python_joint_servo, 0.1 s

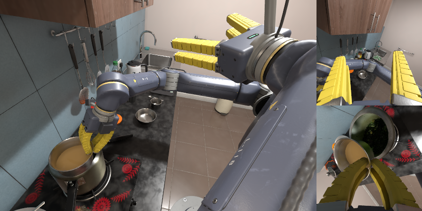R joints 86 2 -71 80 -140 102 -98, 662 163 321, 28 33 -90, -58 -69 -43, 2. L joints 103 39 -39 141 -134 84 60, 387 36 703, 60 -80 -7, -74 -58 35, 110. Camera 401 407 782, 14 -77 -63, -96 -25 10
right.servo_j([1.503, 0.041, -1.237, 1.391, -2.441, 1.780, -1.703])
right.gripper.move(0.002)
left.servo_j([1.798, 0.674, -0.679, 2.463, -2.336, 1.462, 1.044])
left.gripper.move(0.110)

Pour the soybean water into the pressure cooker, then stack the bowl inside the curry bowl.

right.servo_j([1.490, 0.046, -1.209, 1.379, -2.413, 1.773, -1.710])
right.gripper.move(0.000)
